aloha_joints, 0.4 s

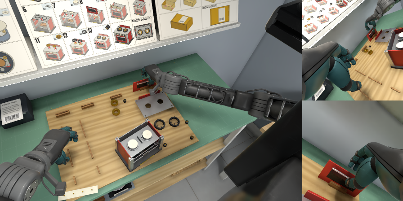R joints 33 33 -52 91 -9 -54 67, 662 -185 94, 41 -4 -91, 91 -9 42, 30, tips 15 24 125, 24 70 125, 7 69 125, -10 40 66. L joints -4 92 -18 133 66 -22 12, 435 252 210, 20 -16 -97, -74 62 -26, 46, tips 15 -16 125, 24 -77 125, 6 -77 125, -10 -40 66. Torso joints 540. Base. Camera 113 222 798, 48 -39 -79, -55 -83 9
[-0.067, 1.598, -0.311, 2.313, 1.158, -0.378, 0.205, 0.48, 0.015, -0.016, 0.125, 0.024, -0.077, 0.125, 0.006, -0.077, 0.125, -0.010, -0.040, 0.066, 0.575, 0.573, -0.911, 1.591, -0.160, -0.936, 1.178, 0.31, 0.015, 0.024, 0.125, 0.024, 0.070, 0.125, 0.007, 0.069, 0.125, -0.010, 0.040, 0.066, 0.540, 0.000, 0.000, 0.000]

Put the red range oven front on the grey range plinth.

[-0.067, 1.597, -0.312, 2.313, 1.156, -0.379, 0.205, 0.48, 0.015, -0.016, 0.125, 0.024, -0.077, 0.126, 0.006, -0.078, 0.126, -0.010, -0.040, 0.065, 0.589, 0.541, -0.937, 1.492, -0.207, -0.874, 1.218, 0.31, 0.015, 0.024, 0.125, 0.024, 0.070, 0.125, 0.007, 0.069, 0.125, -0.010, 0.040, 0.066, 0.541, 0.000, 0.000, 0.000]
